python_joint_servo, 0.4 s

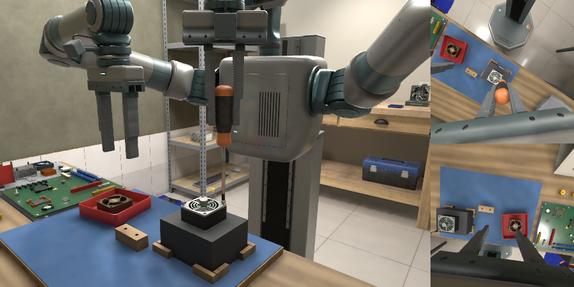R joints 109 31 -89 110 -72 94 -95, 531 -111 183, 0 0 -100, -10 -99 0, 74. L joints 120 33 -91 110 118 -96 -66, 500 123 264, 0 1 -100, -58 82 0, 29. Torso joints 572. Base. Camera 941 402 340, -81 -54 -23, -56 83 0
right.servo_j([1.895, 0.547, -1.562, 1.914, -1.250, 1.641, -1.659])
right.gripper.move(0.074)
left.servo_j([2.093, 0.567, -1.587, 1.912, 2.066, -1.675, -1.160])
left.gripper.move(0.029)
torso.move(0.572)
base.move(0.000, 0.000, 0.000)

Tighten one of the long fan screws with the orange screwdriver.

right.servo_j([1.894, 0.547, -1.562, 1.914, -1.251, 1.640, -1.659])
left.servo_j([1.960, 0.565, -1.417, 1.921, 2.004, -1.786, -2.182])
left.gripper.move(0.000)
torso.move(0.573)
